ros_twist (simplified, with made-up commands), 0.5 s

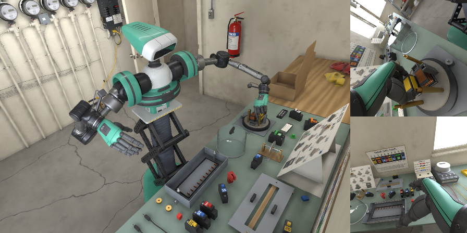R 422 -375 372, 12 70 -71, 98 -18 -1, 96, tips 15 -12 123, 21 106 124, 4 106 125, -13 107 122, -28 104 102. L 450 457 78, 27 4 -96, -18 98 -1, 23, tips 16 -21 124, 16 -72 125, 6 -45 63, -10 -43 56, -22 -42 51. Base. Camera 1066 -623 912, -68 47 -57, 62 78 -9

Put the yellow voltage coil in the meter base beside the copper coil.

right_twist: {linear: {x: 0.000, y: 0.000, z: 0.000}, angular: {x: 0.00, y: 0.00, z: 0.00}}
right_gripper: {position: 0.096}
right_thumb: {thumb_x: 0.000, thumb_y: 0.000, thumb_z: 0.000}
right_index: {index_x: 0.000, index_y: 0.000, index_z: 0.000}
right_middle: {middle_x: 0.000, middle_y: 0.000, middle_z: 0.000}
right_ring: {ring_x: 0.000, ring_y: 0.000, ring_z: 0.000}
right_little: {little_x: 0.000, little_y: 0.000, little_z: 0.000}
left_twist: {linear: {x: -0.001, y: 0.001, z: -0.010}, angular: {x: -0.01, y: -0.01, z: 0.00}}
left_gripper: {position: 0.008}
left_thumb: {thumb_x: 0.000, thumb_y: 0.000, thumb_z: 0.000}
left_index: {index_x: 0.000, index_y: 0.000, index_z: 0.000}
left_middle: {middle_x: 0.000, middle_y: 0.000, middle_z: 0.000}
left_ring: {ring_x: 0.000, ring_y: 0.000, ring_z: 0.000}
left_little: {little_x: 0.000, little_y: 0.000, little_z: 0.000}
cmd_vel: {linear: {x: 0.000, y: 0.000}, angular: {z: 0.000}}
